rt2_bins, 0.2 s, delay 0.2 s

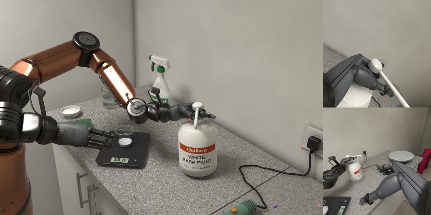R 291 315 1138, -41 73 -55, 87 50 1, 81, tips 13 -11 103, 18 88 105, 3 89 105, -11 90 102. L 318 672 1096, 98 20 8, 19 -98 9, 28, tips 11 8 104, 17 -31 95, 4 -33 92, -11 -87 102. Camera 962 20 1575, -71 54 -45, 60 80 1

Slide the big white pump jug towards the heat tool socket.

0 128 128 128 128 128 128 0 128 128 128 128 128 128 128 128 128 128 128 128 131 145 128 129 129 122 170 128 128 128 128 128 128 128 128 128 128 128 128
